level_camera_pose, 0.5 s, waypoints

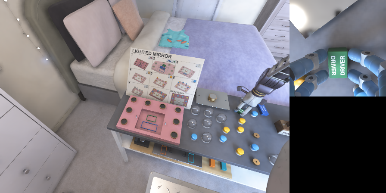R 571 649 442, 0 100 0, 75 0 66, 30, tips 18 -22 147, 18 23 147, -18 23 147, -18 -23 147. Base. Camera 672, 0 76 64, 100 0 0
R643662361500600500575500566030t500500500i500500500m500500500r500500500 B500500500

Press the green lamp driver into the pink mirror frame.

R640655360500600500575500566008t500532484i500456475m500456475r500543475
